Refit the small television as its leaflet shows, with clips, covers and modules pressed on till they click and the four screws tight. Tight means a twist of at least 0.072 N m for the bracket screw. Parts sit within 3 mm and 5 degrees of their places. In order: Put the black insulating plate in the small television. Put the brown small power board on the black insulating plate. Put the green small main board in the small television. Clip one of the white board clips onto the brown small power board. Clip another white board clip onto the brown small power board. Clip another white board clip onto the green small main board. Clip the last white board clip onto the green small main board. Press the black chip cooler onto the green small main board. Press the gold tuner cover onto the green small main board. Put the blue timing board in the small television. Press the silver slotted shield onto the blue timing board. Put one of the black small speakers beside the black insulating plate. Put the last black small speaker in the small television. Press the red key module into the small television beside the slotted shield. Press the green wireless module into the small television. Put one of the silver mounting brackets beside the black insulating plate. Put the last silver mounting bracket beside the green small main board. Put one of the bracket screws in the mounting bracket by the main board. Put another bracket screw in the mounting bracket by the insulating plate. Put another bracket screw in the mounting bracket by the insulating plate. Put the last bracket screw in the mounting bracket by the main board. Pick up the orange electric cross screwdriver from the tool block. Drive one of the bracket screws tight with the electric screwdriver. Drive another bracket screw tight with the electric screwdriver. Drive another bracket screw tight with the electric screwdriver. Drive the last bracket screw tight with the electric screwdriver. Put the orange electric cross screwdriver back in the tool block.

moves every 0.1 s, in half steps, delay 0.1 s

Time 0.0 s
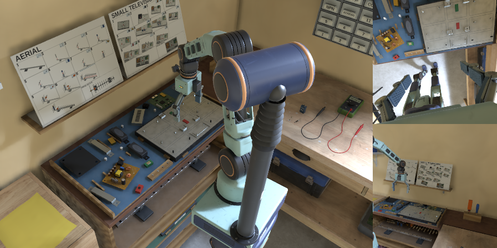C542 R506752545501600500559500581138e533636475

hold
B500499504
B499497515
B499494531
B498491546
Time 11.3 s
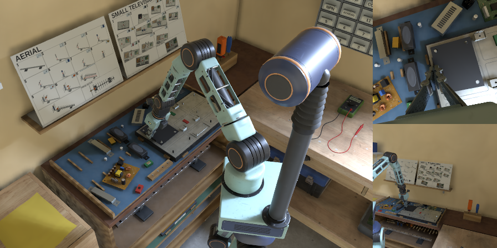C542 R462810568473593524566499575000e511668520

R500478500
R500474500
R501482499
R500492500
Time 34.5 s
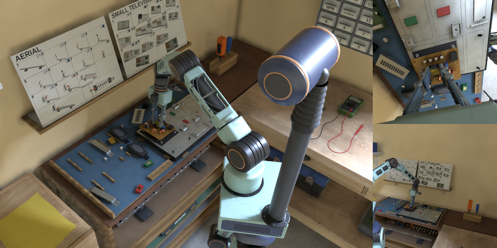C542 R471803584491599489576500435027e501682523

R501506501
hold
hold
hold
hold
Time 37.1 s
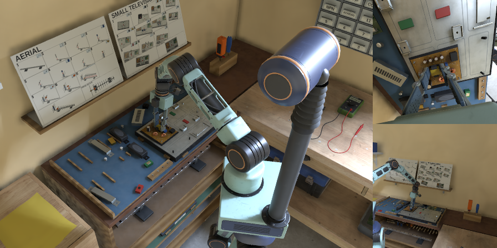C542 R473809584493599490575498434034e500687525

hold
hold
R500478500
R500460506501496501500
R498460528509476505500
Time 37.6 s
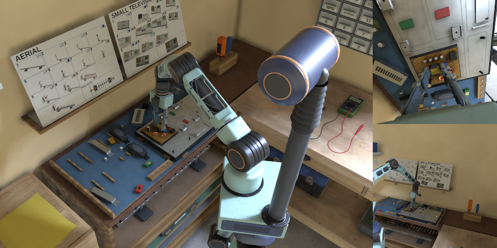C542 R473805585493599490576499435034e501684524

R499474554516454509482
R497484571522442512500
R497492577524436512500
R495498575526436510500
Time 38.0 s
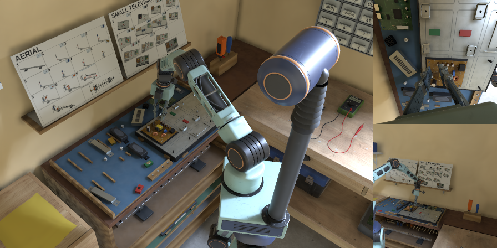C542 R472801598487599500595512471016e507684529

R494500577527436509500
R495500575530436506500
R497498577533436506500
R495498575533438503500
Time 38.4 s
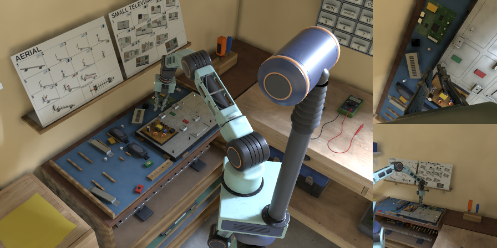C542 R471801615479597512596518522016e514689535

R497498574533440500500
R495500572534440499500
R497502571534444499500
R498510555527456498500
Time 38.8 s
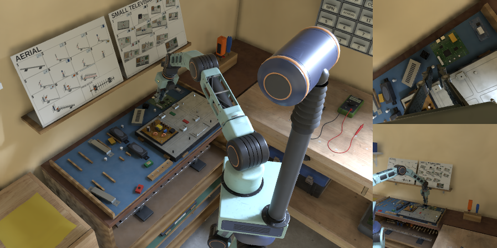C542 R470801631471593524576507564016e520697541

R497520538520468497500
R496522519513484498500
R499520507
R500512500501500501500
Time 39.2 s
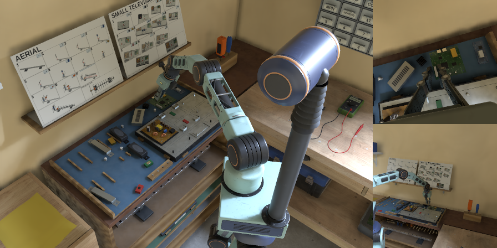C542 R470805636469591528566500575016e522702543

R500508500
hold
hold
hold
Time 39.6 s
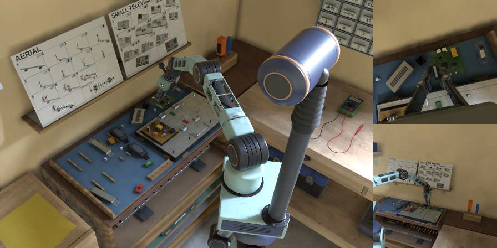C542 R470807636468591528566500575016e522703543

R500500500
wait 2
R498520496
R497538494500498500500
R496544496
R499534501
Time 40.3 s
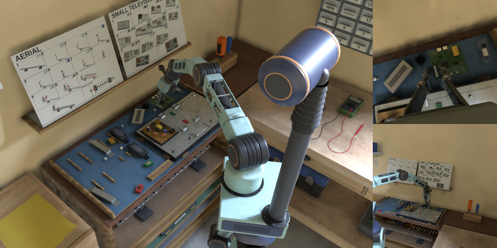C542 R470811635468591528565500576016e522706544

R500528500
R500520500
hold
R500502500
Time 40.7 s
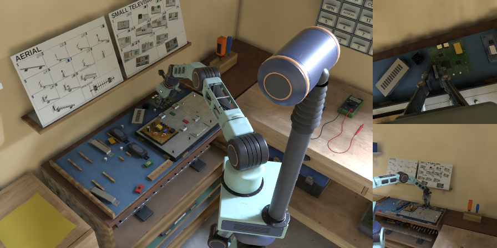C542 R469817635468591528565500576016e522711545

hold
R500500500500500500484
hold
hold
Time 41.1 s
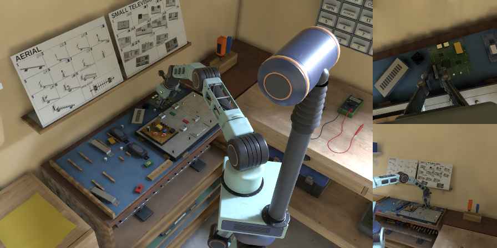C542 R469817635468591528565500576010e522711545

hold
hold
hold
hold
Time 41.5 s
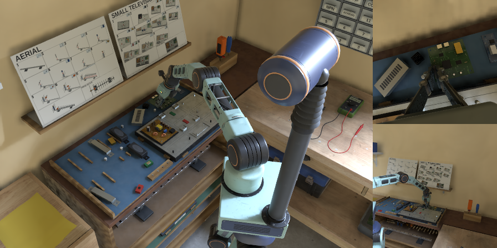C542 R469817635468591528565500576007e522711545

hold
R500482500
R503462500
R506446500499506499500
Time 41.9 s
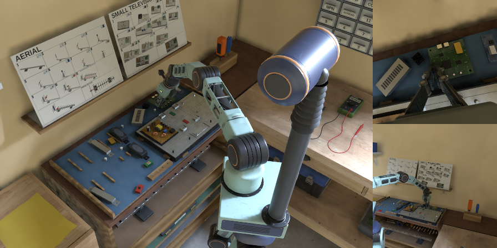C542 R469815635468590528565500576007e522710545

R511446500494514497500
R520456502491528497500
R533470506490542496500
R541484506489554495500
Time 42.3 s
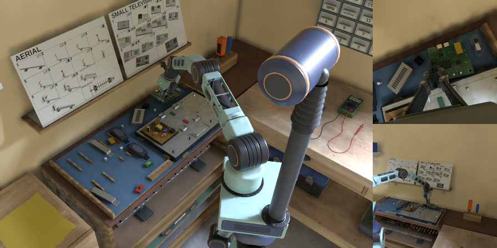C542 R473805635474592528576502564007e520702542

R544494506490560493500
R547498506493562493500
R548498507494564495500
R548498507497566494500
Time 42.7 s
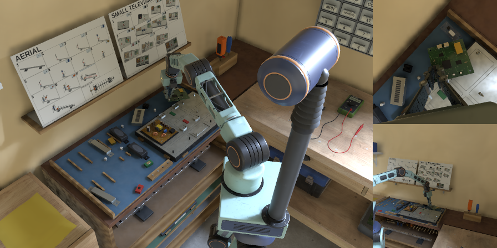C542 R483803637491595530597501524007e514700539

R547500506500564494500
R547498506505566494500
R548498504507564496500
R547498506510562495500
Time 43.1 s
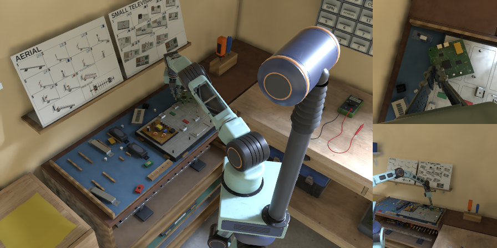C542 R494803638510595531597498475007e508704537

R544500506511556494500
R535504503510548495500
R527504503510536498500
R517508502507522498500
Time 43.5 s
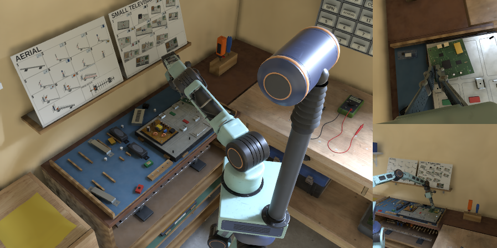C542 R502803639525592531580499440007e505710536

R508512500504510498500
R503512500501504499500
R501506501
R501502501
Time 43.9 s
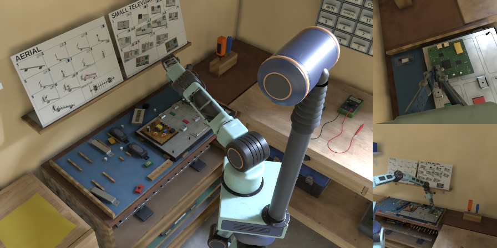C542 R504805639528591532575500434007e504712536

hold
hold
hold
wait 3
R500500500500502497500
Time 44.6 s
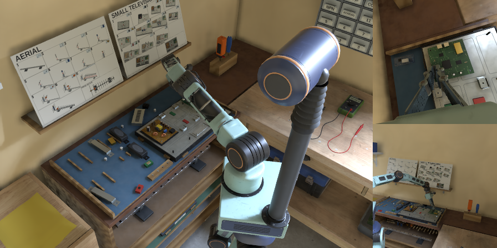C542 R504805639528591532575500434007e504713536

R500502500
R501510501
R501514501499500499500
R500516500
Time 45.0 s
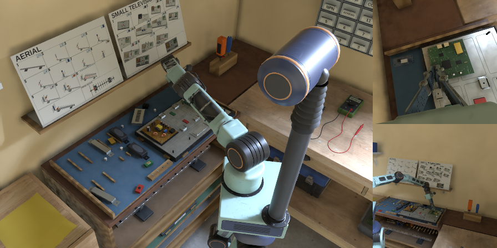C542 R504807639529590531575499433007e505716537

R500516500500500500500
R500514500
R500506500
hold
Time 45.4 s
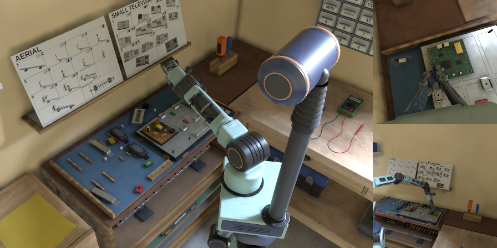C542 R504809639529590531575499433007e505717537

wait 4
R500506500500500500510
R500506500500500500508
hold
hold
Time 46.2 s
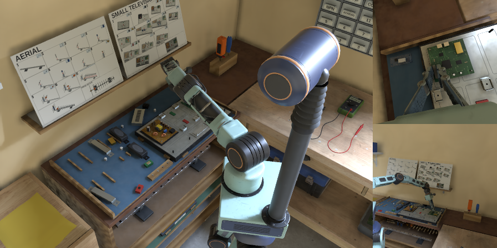C542 R504809639529590531575499433015e505718537

hold
hold
R500480500
R494460495500500500510
R469458468496496502500
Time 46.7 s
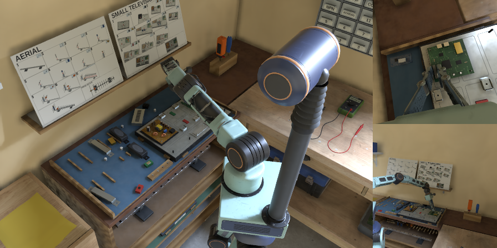C542 R504808639529590531575498433015e505717537

R444472440492492503500
R427486420489488503500
R421494412487488502500
R418500409487488502500
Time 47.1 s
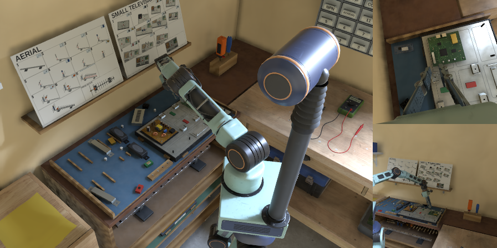C542 R492802626525593527579497439025e495702527

R418502412487488505500
R419502413487488505500
R421500412487488505500
R419500411487488505500
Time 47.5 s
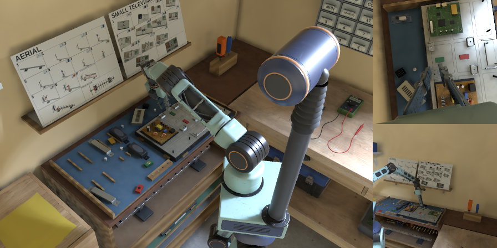C542 R476802609521595522584495446025e489696519

R418500412487486505500
R419502411487486505500
R419502411489486506500
R421502412489488506500
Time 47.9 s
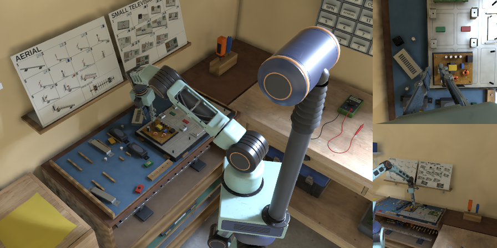C542 R456802587515598515590493456025e483690508

R418500412489488506500
R418500412489486506500
R418500412490486507500
R419500413490488507500
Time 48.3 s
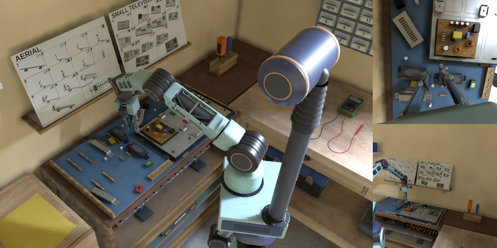C542 R441802571510599510593494465025e480689503

R419500413490488507500
R421502415490486507500
R425504416490486507500
R438510431492490506500
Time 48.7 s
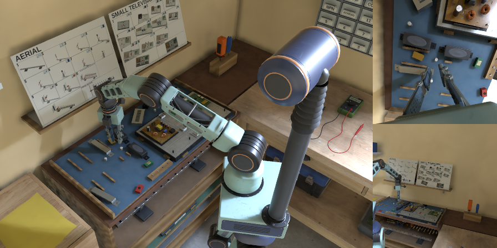C542 R423802552504600504597497475025e476689496

R455516449495492506500
R475520474
R493520493
R499516501
